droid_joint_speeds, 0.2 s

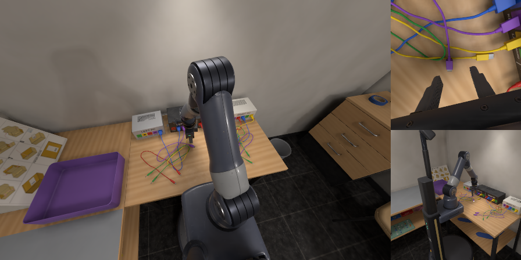R joints -11 44 97 -4 40 114, 471 73 87, -1 -5 -100, 99 -16 0, 50. Torso joints 552. Base. Head -12 53. Camera 14 139 770, 59 -12 -80, -20 -98 0

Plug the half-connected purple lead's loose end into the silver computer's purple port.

[0.06, 0.06, 0.22, 0.11, -0.28, 1.30, 0.55, 0.000, 0.000, 0.000, 0.00, 0.00, 0.00]
